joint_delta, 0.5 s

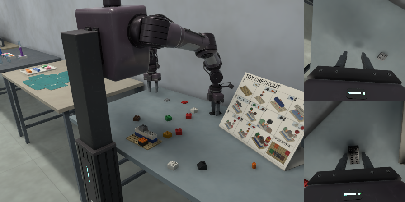R joints 74 2 -119 35 -59 13 -19, 590 -106 14, 0 0 -100, -49 -87 0, 44. L joints 85 43 -126 66 -52 12 -45, 538 369 51, 0 -1 -100, 29 -96 1, 44. Torso joints 871. Base. Camera -556 -959 658, 58 72 -37, 76 -65 -7

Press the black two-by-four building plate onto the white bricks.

R500498500497498500503460 B500500500
